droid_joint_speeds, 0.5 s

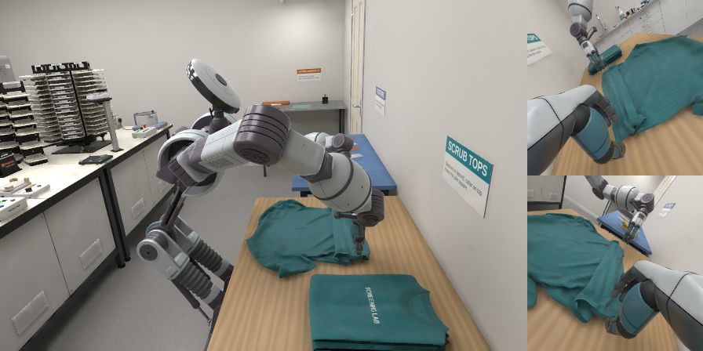R joints -24 135 25 105 -12 34 89, 663 -221 76, -1 5 -100, 9 99 5, 44, tips 21 26 153, 30 90 154, 6 90 154. L joints 75 56 -41 106 99 -76 -49, 653 235 79, 1 -6 -100, -7 100 -6, 44, tips 21 -26 153, 30 -90 154, 6 -91 154. Torso joints 390. Base. Camera 490 -1328 763, -13 93 -35, 99 11 -7

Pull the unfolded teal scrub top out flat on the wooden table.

[-0.05, 0.07, 0.06, -0.13, -0.08, 0.08, 0.08, 0.63, 0.000, 0.000, 0.000, 0.000, 0.000, 0.000, 0.000, 0.000, 0.000, 0.10, -0.08, -0.04, -0.10, -0.05, -0.12, -0.04, 0.63, 0.000, 0.000, 0.000, 0.000, 0.000, 0.000, 0.000, 0.000, 0.000, -0.002, 0.000, 0.000, 0.000]
